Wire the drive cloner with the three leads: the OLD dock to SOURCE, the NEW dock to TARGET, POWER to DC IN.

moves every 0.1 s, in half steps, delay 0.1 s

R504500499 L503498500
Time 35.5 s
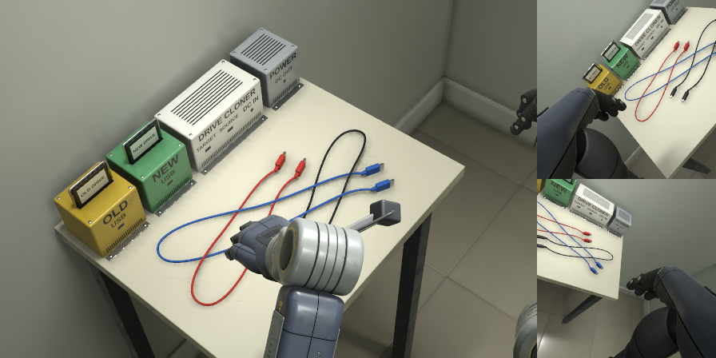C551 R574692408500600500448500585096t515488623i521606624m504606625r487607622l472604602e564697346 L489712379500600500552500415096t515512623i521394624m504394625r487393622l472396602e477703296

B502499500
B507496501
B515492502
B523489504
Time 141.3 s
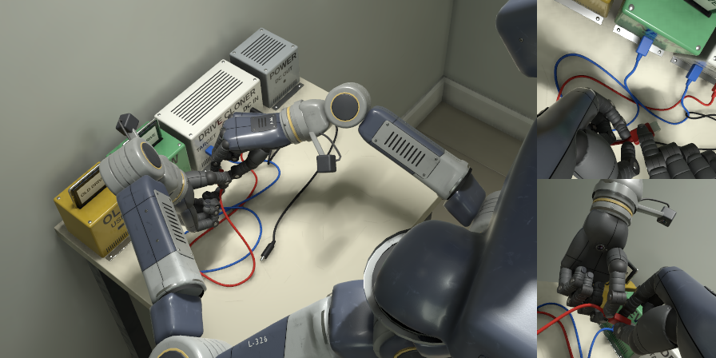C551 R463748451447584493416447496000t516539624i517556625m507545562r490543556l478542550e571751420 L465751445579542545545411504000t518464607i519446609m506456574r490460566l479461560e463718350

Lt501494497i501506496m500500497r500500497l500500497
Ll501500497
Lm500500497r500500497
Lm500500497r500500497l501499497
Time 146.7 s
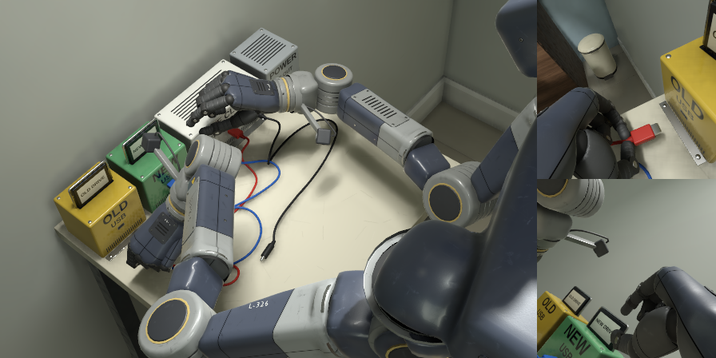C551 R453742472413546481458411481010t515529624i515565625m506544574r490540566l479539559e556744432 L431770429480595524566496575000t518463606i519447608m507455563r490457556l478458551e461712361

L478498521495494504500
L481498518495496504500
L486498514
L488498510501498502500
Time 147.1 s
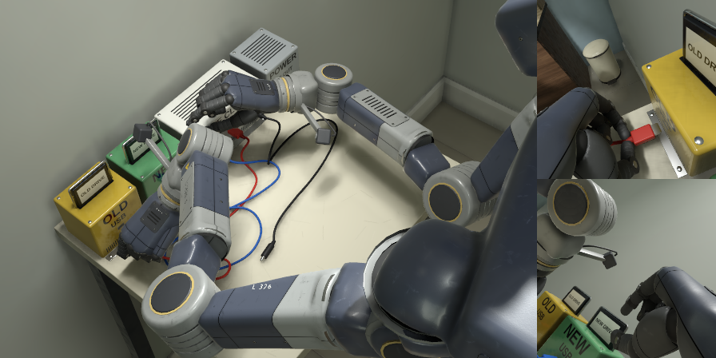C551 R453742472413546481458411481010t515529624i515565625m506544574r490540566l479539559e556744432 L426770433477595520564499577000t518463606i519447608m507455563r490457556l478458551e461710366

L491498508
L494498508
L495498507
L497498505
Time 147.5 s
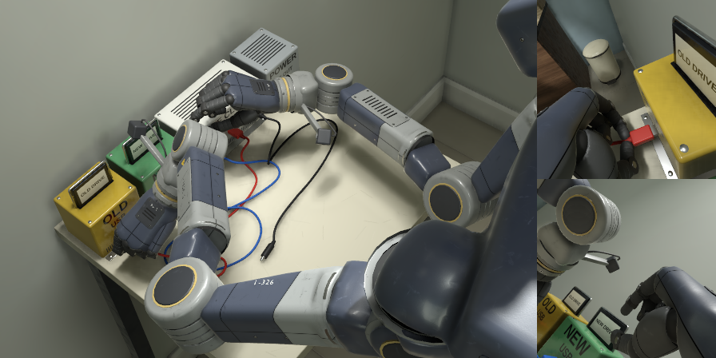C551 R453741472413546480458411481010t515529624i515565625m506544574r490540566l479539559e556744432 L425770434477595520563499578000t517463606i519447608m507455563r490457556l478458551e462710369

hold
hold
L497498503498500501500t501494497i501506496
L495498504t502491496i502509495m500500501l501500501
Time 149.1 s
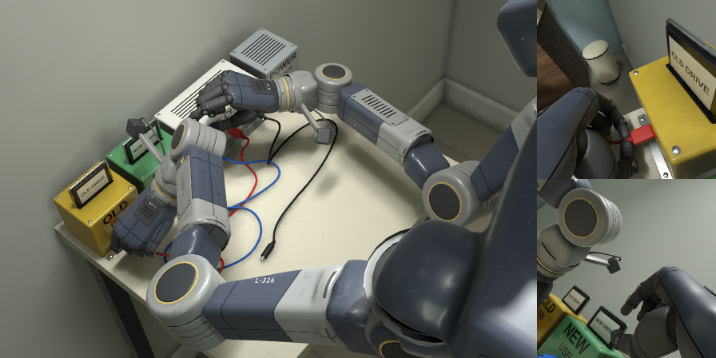C551 R453742473413546481457411481010t515529624i515565625m506544574r490540566l479539559e556744432 L424770435476595520563500578000t518463606i520447608m507455563r490457556l478458551e462710370

Lt500506502i498490500m500501507r500503507l501502507
Lt500507502i498490500m500500506r500502507l501502506
Lt500506500m500500503l500501504
Lt500502499m500500502l500500502
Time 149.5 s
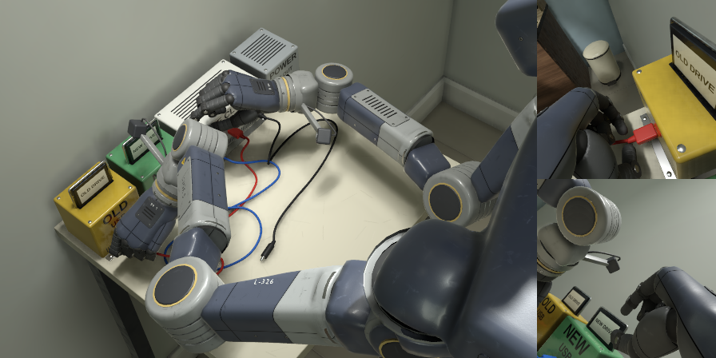C551 R453741472413546481458411481010t515529624i515565625m506544574r490540566l479539559e556744432 L424770434476595520563500578007t518469607i518437607m507456571r490460564l479461558e462710369

Lm500500503r500500502l500500501
hold
L503492497
L506484495i500501500m499500501e495490497
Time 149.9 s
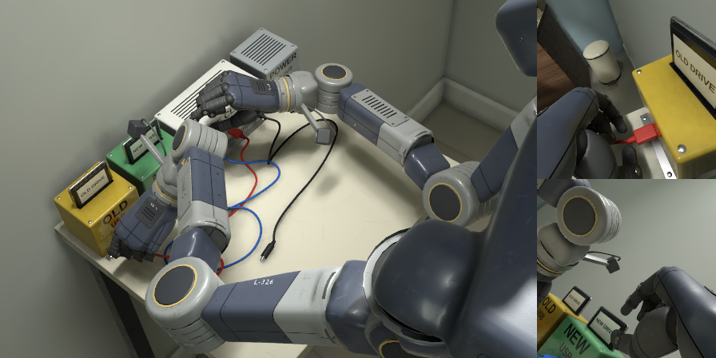C551 R453742472413546481458411481010t515529624i515565625m506544574r490540566l479539559e556744432 L424770434476595520563500578008t518469606i518436607m507457574r490460566l479461559e462710369

L512472490e491486489
L520460483e490488485
L526454481e489486481
L527456480
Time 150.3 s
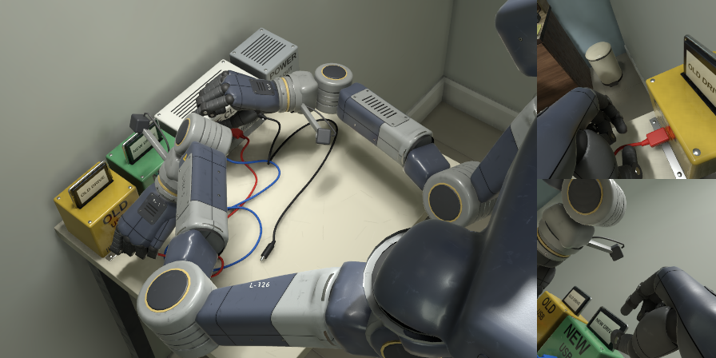C551 R453742472413546480458411481010t515529624i515565625m506544574r490540566l479539559e556744432 L427763432476595520563500578007t518469606i518437607m506457574r490460566l479461559e460708366

L523466481
L517476486
L509486492
hold
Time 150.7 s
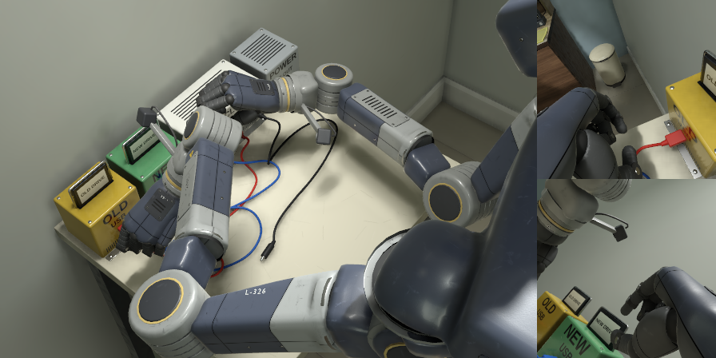C551 R453742472413546480458411481010t515529624i515565625m506544574r490540566l479539559e556744432 L431756428476595520563500578007t518469606i518437607m506457574r490460566l479461559e459706362

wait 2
Rt499498501i499502501
Rt499490502i499512502
Rt499476502i499526501
Rt500466499i499531499
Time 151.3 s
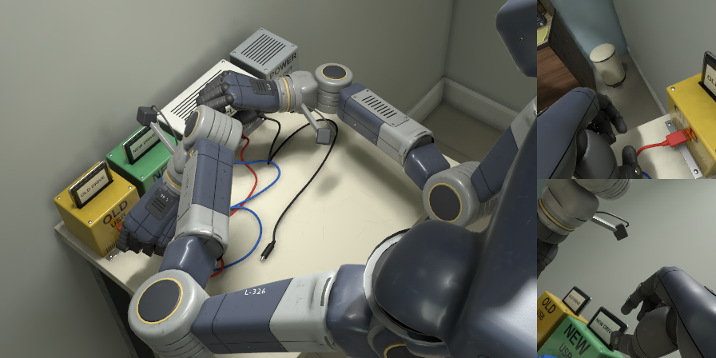C551 R453742472413546481458411481015t515526625i515569627m506544574r490540566l479539559e556744432 L431756428476595520563500578007t518469606i518437607m506457574r490460566l479461559e459706362

Rt501472498i501528497
Rt501481496
Ri501507498
Rt500496499
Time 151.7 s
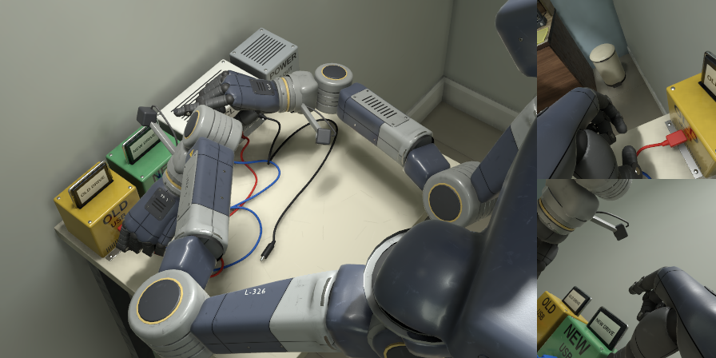C551 R453742472413546481458411481067t515492624i515603625m506544574r490540566l479539559e556744432 L431757428476595520563500578007t518469606i518437607m506457574r490460566l479461559e459706362

hold
hold
hold
R505500496499502496500t500513502i500492502
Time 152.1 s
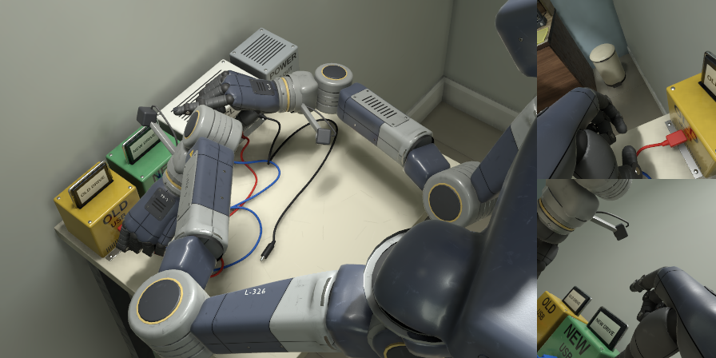C551 R453742472413546481458411481072t515488623i515606624m506544574r490540566l479539559e556744432 L431757428476595520563500578007t518469606i518437607m506457574r490460566l479461559e459706362

R506500492495506491500t500516501i500489502
R511504483489510481500t500514499i500488501
R518508475486514470500t500509494i500489495
R526514462483518464500t500510487i500490490
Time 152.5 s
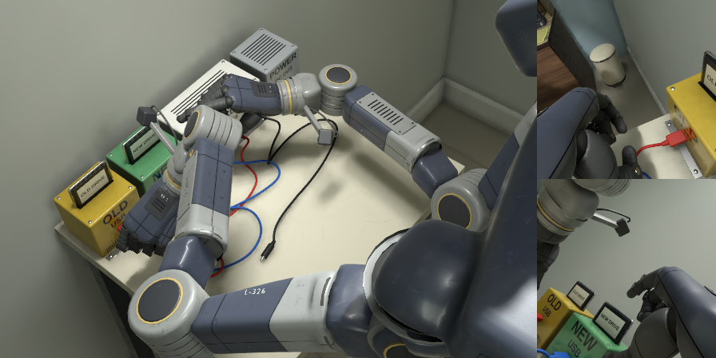C551 R455743469419557483444418491047t515505623i515590625m506544574r490540566l479539559e562747428 L431757428476595520563500578007t518469606i518437607m506457574r490460566l479461559e459706362

R532518455479522460500t501511485i501488483
R540524445477524457500t501510488i501489487
R545530439475526455500t501512493i501490492
R545534436477524457500i501490498
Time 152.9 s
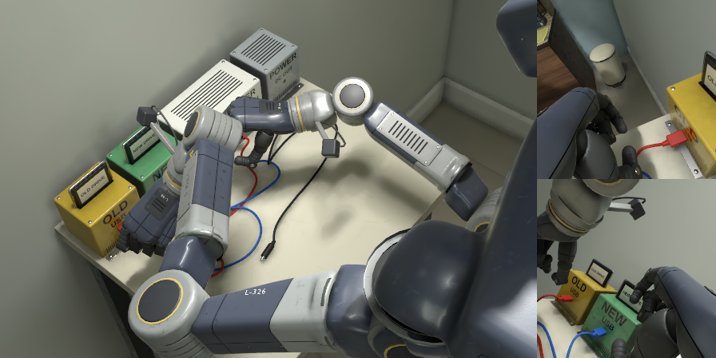C551 R463749459435575485424436511028t516517608i516577609m506544574r490540566l479539559e572751423 L431756428476595520563500578007t518469606i518437607m506457574r490460566l479461559e459706362

R545536436477524457500i500495499e534506479
R545542439475524455500t501506500i501495500e523502481
R545546441477526454500t500502501i500499500e513500484
R540544451480524457500t500497500i501496499m500500499r500500499
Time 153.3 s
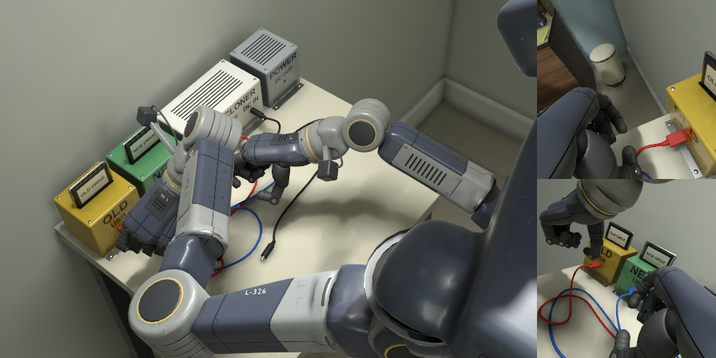C551 R474759443462590479412472537014t517527607i517568608m506544574r490540566l479539559e582754418 L431756428476595520563500578007t518469606i518437607m506457574r490460566l479461559e459706362

R532542460481522461500t500498500i500497500m500499500r500499500
R523538468484516469500t500502499
R516534476489512478500
R511524485493506488500t500502499i500498499
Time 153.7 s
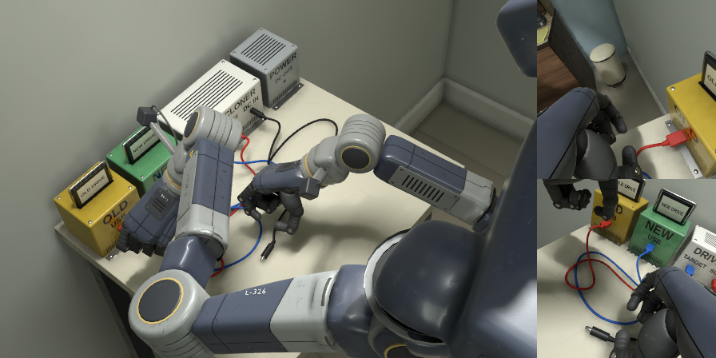C551 R480767436479594473413496550013t517526606i517566608m506543574r490540566l479539559e581753416 L431757428476595520563500578007t518469606i518437607m506457574r490460566l479461559e459706362

R506514492496502495500t500506498i501493497m500500498r500501498l500500498
Rt500501500i500498500m500501500r500501500l500499500
Rt501505499i501495499m500501498r500501498l500500499
Rt500498502i499504502m500501501r500500501l500500501
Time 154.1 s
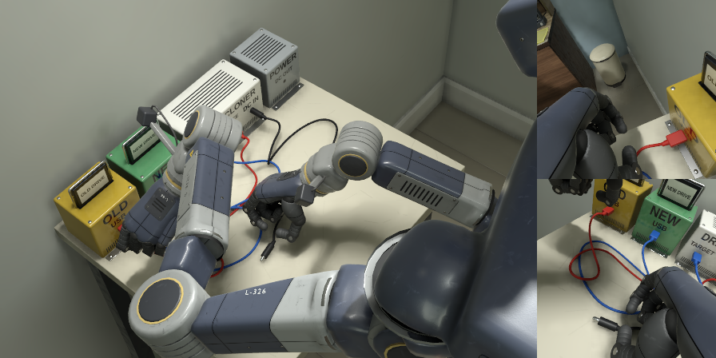C551 R481770435482594471414500552007t517530605i518562606m506543573r490540565l479539559e582753416 L431757428476595520563500578007t518469606i518437607m506457574r490460566l479461559e459706362

hold
R503500497
R501506492t500499500
R500512484
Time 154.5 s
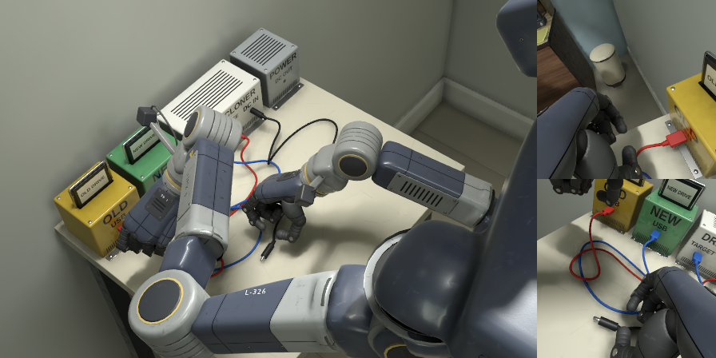C551 R481770434482594471414500552011t517529607i517565608m506544574r490540566l479539559e582753416 L431757428476595520563500578007t518469606i518437607m506457574r490460566l479461559e459706362

R499520480500498500500
R499522480
R500522487
R500518494
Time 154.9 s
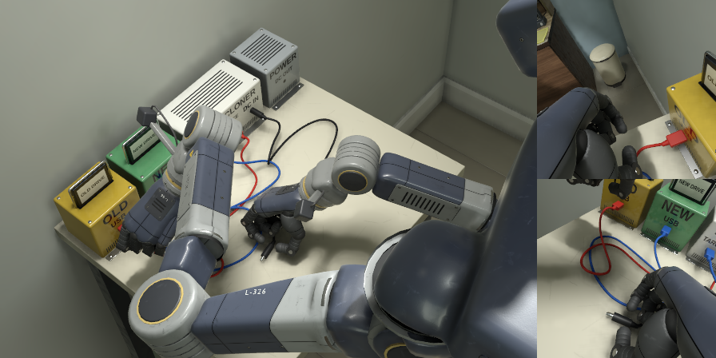C551 R480774431483594470414500551011t517529606i517565608m506544574r490540566l479539559e584754416 L431757428476595520563500578007t518469606i518437607m506457574r490460566l479461559e459706362

R504514499500496500500
R506508498500492500500
R510504497500486500500
R516500494500478500500
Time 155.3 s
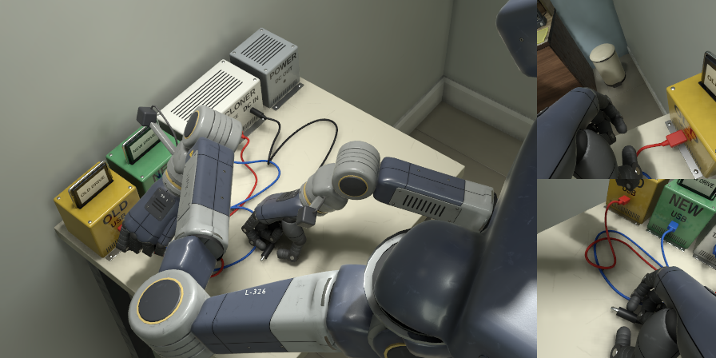C551 R481777430485594470411500545011t517529606i517565608m506544574r490540566l479539559e585754418 L431757428476595520563500578007t518469606i518437607m506457574r490460566l479461559e459706362

R519500495500472500500
R519500495500472500500
R516500494500476500500
R513500497498482501500
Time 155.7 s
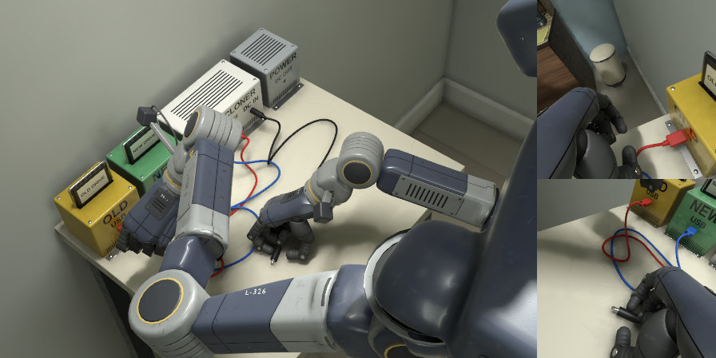C551 R485778429491594467404500527011t517529606i517565608m506544574r490540566l479539559e586754419 L431757428476595520563500578007t518469606i518437607m506457574r490460566l479461559e459706362

hold
R504500499500498500500
hold
R502498499
